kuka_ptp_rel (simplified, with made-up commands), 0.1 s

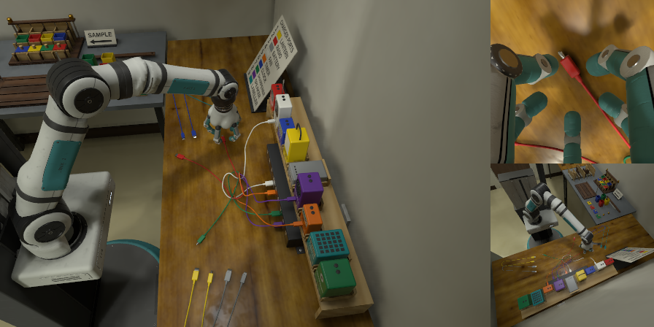R joints -33 30 90 12 56 109, 541 365 56, -2 18 -98, 13 -97 -19, 53, tips 0 -33 147, 32 -10 146, 21 29 147, -20 29 147, -32 -10 146. Torso joints 470. Base. Camera 509 -464 906, 8 62 -78, 99 -12 1

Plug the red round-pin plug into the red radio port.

PTP_REL {A1 -1.37, A2 0.71, A3 -2.10, A4 -3.61, A5 2.64, A6 3.22}
GRIP(52.0)
